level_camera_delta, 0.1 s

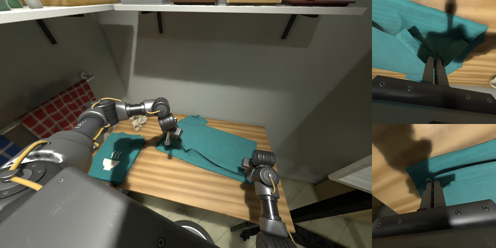R 354 710 301, 5 99 13, -92 0 40, 4. L -67 626 491, 12 95 28, -92 0 39, 4. Base. Head 23 46. Camera 775, 0 72 69, 100 0 0

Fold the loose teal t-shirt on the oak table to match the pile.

R500499499500500500496 L499499499500500500502 B500500500 E499500
